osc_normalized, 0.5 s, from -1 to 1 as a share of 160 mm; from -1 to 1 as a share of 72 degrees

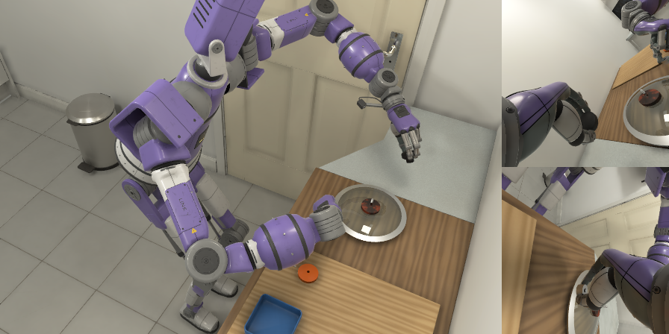R 471 -1 57, 39 43 -81, -75 66 -1, 9, tips 15 28 124, 16 59 125, 7 44 63, -10 43 56. L 580 262 149, 49 -23 -84, -51 70 -49, 34, tips 15 -22 124, 24 -70 125, 7 -70 126, -10 -43 55. Base. Camera 637 -804 1098, -33 61 -72, 88 47 0

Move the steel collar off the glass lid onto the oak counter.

[-0.038, -0.073, -0.243, -0.001, 0.003, -0.002, 1.00, 0.000, 0.000, 0.000, 0.000, 0.000, 0.000, 0.000, 0.000, 0.000, 0.000, 0.000, 0.000, 0.000, 0.000, 0.000, 0.000, 0.000, 0.000, 0.61, 0.000, 0.000, 0.000, 0.000, 0.000, 0.000, 0.000, 0.000, 0.000, 0.000, 0.000, 0.000, 0.000, 0.000, 0.000]
